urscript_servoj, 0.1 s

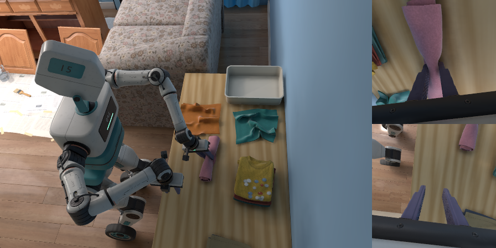R joints 125 51 -118 97 -63 83 -50, 467 -257 202, 0 14 -99, 100 0 0, 40. L joints 103 -2 -127 74 -92 60 -16, 586 23 25, 38 13 -91, -92 10 -37, 22. Torso joints 305. Base. Camera 756 -845 1493, -17 58 -79, 98 14 -11
servoj([2.1882, 0.8962, -2.0664, 1.6972, -1.0952, 1.4434, -0.8794]) # right
rq_move(175) # right
servoj([1.7892, -0.0265, -2.2137, 1.2842, -1.6093, 1.0434, -0.2806]) # left
rq_move(211) # left
set_torso([0.305])
set_base([0.000, 0.000, 0.0000])

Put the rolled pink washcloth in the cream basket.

servoj([2.1877, 0.8957, -2.0664, 1.6961, -1.0950, 1.4435, -0.8800]) # right
servoj([1.7855, -0.0309, -2.2141, 1.2764, -1.6070, 1.0464, -0.2761]) # left
rq_move(220) # left
